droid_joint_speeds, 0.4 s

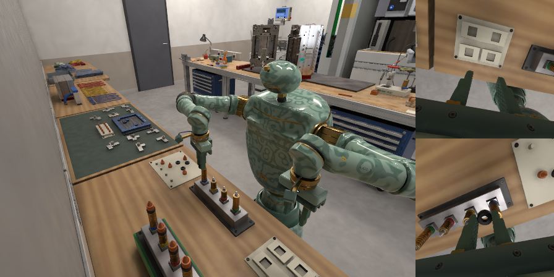R joints 112 25 -88 102 140 -116 125, 469 -76 167, 1 0 -100, -17 -99 0, 24. L joints 126 69 -94 114 153 -130 94, 424 339 208, 0 -1 -100, 1 -100 1, 40. Torso joints 264. Base. Camera 865 565 700, -49 -73 -48, -82 57 -2

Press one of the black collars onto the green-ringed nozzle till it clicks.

[0.09, -0.69, -0.07, -0.44, 0.00, 0.14, 0.16, 1.00, 0.00, 0.00, 0.00, 0.00, 0.00, 0.00, 0.00, 0.63, 0.000, 0.000, 0.000, 0.000]
